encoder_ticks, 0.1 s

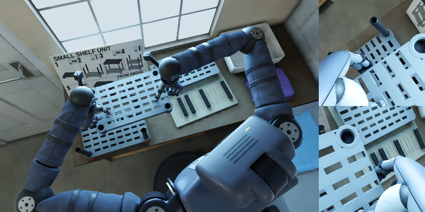R joints 97 24 -87 110 97 -98 159, 425 -11 1149, -16 51 -85, 26 -80 -53, 58, tips 15 10 124, 23 83 125, 6 83 125, -10 40 66, -22 40 59. L joints 98 57 -89 110 91 -101 132, 476 244 1149, -10 -48 -87, -17 -85 49, 51, tips 15 -17 124, 23 -85 125, 6 -82 125, -10 -43 56, -22 -42 51. Torso joints 807. Base. Camera 135 170 1976, 29 -17 -94, -51 -86 0
3154,2316,1062,3300,3146,934,3857,58,15,10,124,23,83,125,6,83,125,-10,40,66,-22,40,59,3161,2691,1041,3303,3089,896,3548,51,15,-17,124,23,-85,125,6,-82,125,-10,-43,56,-22,-42,51,807,0,0,2048

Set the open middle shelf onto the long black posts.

3154,2209,1064,3243,3145,942,3912,54,15,11,124,23,76,125,6,83,125,-10,40,66,-22,40,59,3157,2776,1046,3308,3065,890,3453,36,16,-21,124,24,-79,125,6,-79,125,-11,-43,56,-22,-42,51,807,0,0,2048
